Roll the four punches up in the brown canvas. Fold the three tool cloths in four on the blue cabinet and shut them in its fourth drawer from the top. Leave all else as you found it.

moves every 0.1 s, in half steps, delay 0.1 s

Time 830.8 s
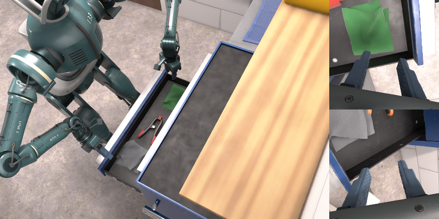C559 R400813379555576466564435458044e336732343 L470809480492600499441496581047e481722549

R466498525487486478503e458518515 L508466521499488505505
R466502525487484478500e467518515 L510464524500486507500
R465508527489484477500e478520513 L509464527500486507505
R463516528490484478500e485526514 L509464527499488505500
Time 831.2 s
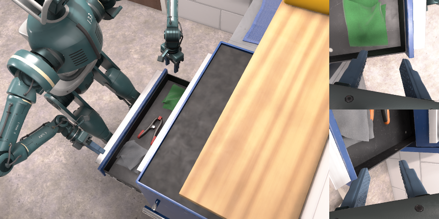C559 R392814385571562466555422471047e328736347 L472801486487599497434494575057e476718557

R466522529490484478500e487534517 L512462528499488505504
R469526527490484476500 L512462528500486507500
R471528526490484476504 L512464528500488507505
R476528523490484478500 L512466528499488505500
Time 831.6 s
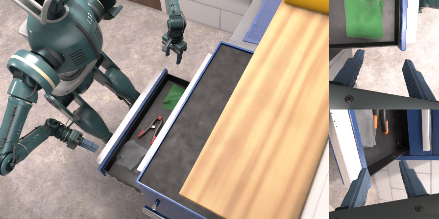C559 R385819391584545472542411484049e327745350 L474793492483598494427491568066e470716565

R484530521490486478500 L512466528499488505505
R490532519491490477500 L511464526500488507500
R495534519494492478500 L511464526500488507505
R498536520494494478500 L511466526498490508500
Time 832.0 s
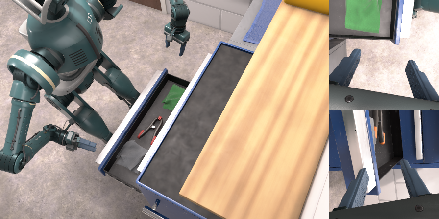C559 R382826395593528477527404493051e330756356 L477785498479597492422488561076e464714572

R499538519494494478500 L510468524498490508504
R501536518496494477500 L508470521499490505500
R504534514496494477500e503546545 L507474519499488505504
R505528509496496481500 L507480517499490505500
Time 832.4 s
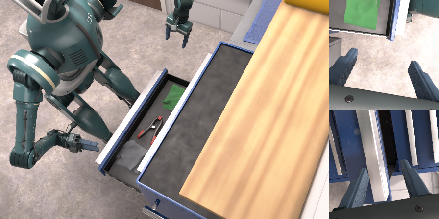C559 R383834399598509481509400497051e333768365 L479778503475596488417485554084e459714576

R506524503496498486500 L504484511499492505500
R509516499497498490500 L504488507500492504500
R506510499499498494500 L503492505499494503500
R503506498
